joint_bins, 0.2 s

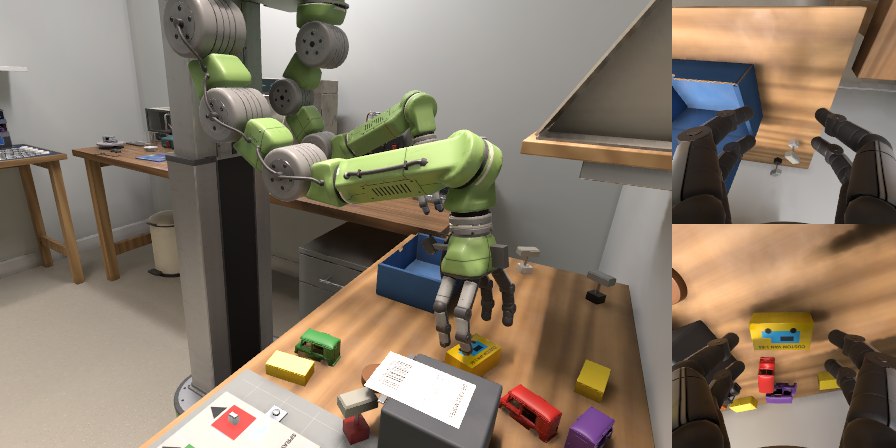R joints -1 23 23 61 137 115 71, 653 -208 849, 23 -8 -97, 32 95 0, 96, tips 18 -56 147, 18 56 147, -18 56 147, -18 -55 147. L joints 5 -36 59 99 146 125 44, 454 190 907, 37 -13 -92, 3 99 -13, 66, tips 18 41 147, 18 -41 147, -18 -41 147, -18 41 147. Torso joints 698. Base. Camera 732 -763 1199, -49 80 -34, 85 53 3

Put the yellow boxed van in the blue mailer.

128 129 122 126 133 118 134 195 128 128 128 128 128 128 128 128 128 128 128 128 128 128 128 128 128 128 128 133 128 128 128 128 128 128 128 128 128 128 128 128 128 128 128 128
